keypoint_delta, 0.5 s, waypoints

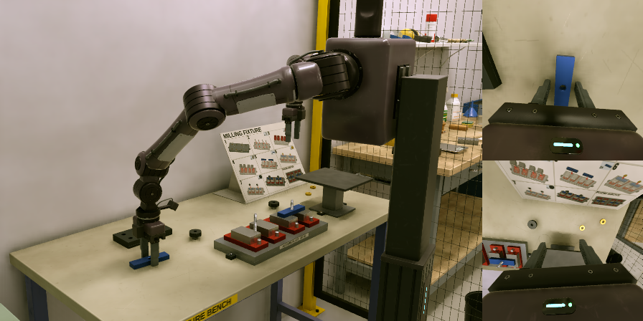R 210 392 1913, 0 100 0, 53 0 85, 66. L -257 637 1318, 0 100 0, 62 0 -78, 48. Base. Camera 1500, 0 25 97, 100 -1 0

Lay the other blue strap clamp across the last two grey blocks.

R500500500 L500500498471500540531500465 B500500500
